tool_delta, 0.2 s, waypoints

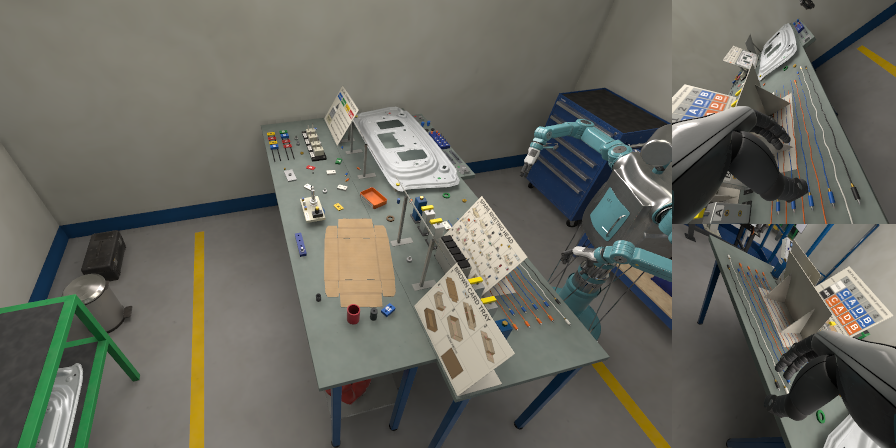R 1054 1219 1695, 1 100 0, -67 1 -74, 35, tips 15 22 124, 24 72 125, 6 72 125. L 1012 1219 1027, -1 100 1, 57 1 -82, 56, tips 15 -12 124, 24 -82 125, 7 -83 125. Base. Camera 1466, 0 69 73, 100 0 0

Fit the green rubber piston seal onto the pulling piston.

R500500500500500500499t500501500i500499500m500500500 L500500500500500500499t500500500i500500500m500500500 B518436521
